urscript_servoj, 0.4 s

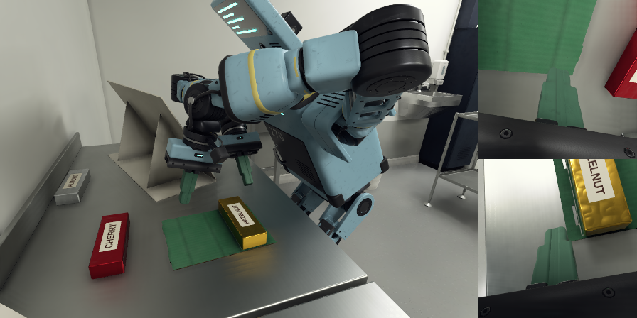R joints 126 1 -92 107 -99 46 -157, 344 215 63, -1 67 -74, 100 0 -1, 0. L joints -14 134 44 117 100 -60 149, 510 254 71, 28 -1 -96, 96 0 28, 0. Torso joints 369. Base. Camera 596 773 371, -35 -86 -38, -93 37 1
servoj([2.1969, 0.0154, -1.6053, 1.8759, -1.7333, 0.8098, -2.7419]) # right
rq_move(255) # right
servoj([-0.2386, 2.3434, 0.7693, 2.0344, 1.7521, -1.0544, 2.6089]) # left
rq_move(255) # left
set_torso([0.369])
set_base([0.000, 0.000, 0.0000])

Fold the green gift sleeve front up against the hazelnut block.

servoj([2.1827, 0.0110, -1.6122, 1.8588, -1.7276, 0.7996, -2.7716]) # right
servoj([-0.2525, 2.3487, 0.7660, 2.0187, 1.7359, -1.0373, 2.6073]) # left
rq_move(254) # left
